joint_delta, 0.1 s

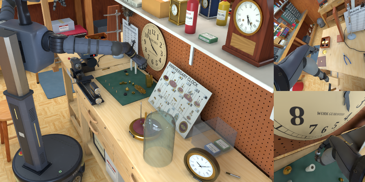R joints 77 57 -101 78 45 -70 126, 614 -500 71, 27 3 -96, 12 -99 0, 9, tips 15 29 124, 15 62 125, 7 45 63, -10 43 56, -22 42 51. L joints 109 43 -72 102 78 -98 56, 541 175 456, 0 0 -100, -100 0 0, 96, tips 15 12 123, 21 -106 124, 4 -106 125, -13 -107 122, -28 -104 102. Torso joints 719. Base. Camera -1114 -1381 1111, 74 40 -54, 48 -88 0

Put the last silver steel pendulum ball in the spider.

R533516483523515487493491t501513497i502487496m500500500r500501500l500500500 L501499500499501499500500 T499 B500500500
